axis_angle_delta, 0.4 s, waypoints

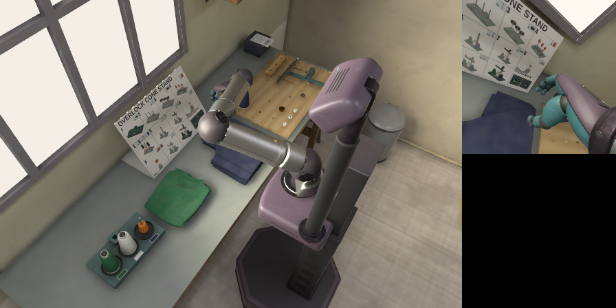R 531 -182 201, 0 1 -100, 97 -24 -1, 58, tips 15 10 125, 24 83 126, 6 83 125, -10 40 66, -22 39 60. Base. Camera -130 773 1363, 33 -51 -79, -84 -54 1

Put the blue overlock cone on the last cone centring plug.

position: 0.8 -16.5 -0.4; rotation: -0.05 -0.02 -1.00 11.8; thumb: 0.0 0.0 0.0; index: 0.0 0.0 0.0; middle: 0.0 0.0 0.0; ring: 0.0 0.0 0.0; little: 0.0 0.1 0.0
base: 0.0 0.0 0.0
